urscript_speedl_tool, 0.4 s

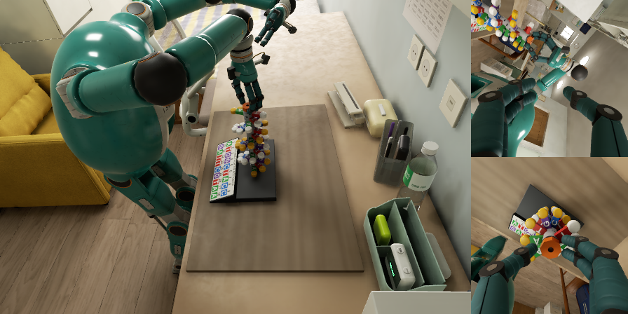R -33 541 773, 0 100 0, 55 0 -84, 35, tips 0 -27 146, 12 26 147, -12 26 147. L 38 443 1016, -40 0 -92, 46 -87 -20, 40, tips 0 29 145, 12 -28 147, -12 -28 146. Base. Camera 1588, -9 69 71, 99 13 0

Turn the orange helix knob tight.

speedl(in_tool([-0.002, 0.003, 0.002, 0.00, 0.00, -2.22]), a=5) # right
rq_move(182) # right
set_thumb([0.000, 0.000, 0.000]) # right
set_index([0.000, 0.000, 0.000]) # right
set_middle([0.000, -0.002, -0.002]) # right
speedl(in_tool([0.000, 0.000, 0.000, 0.00, 0.00, 0.00]), a=5) # left
rq_move(174) # left
set_thumb([0.000, 0.000, 0.000]) # left
set_index([0.000, 0.000, 0.000]) # left
set_middle([0.000, 0.000, 0.000]) # left
set_base([0.000, 0.000, 0.000])
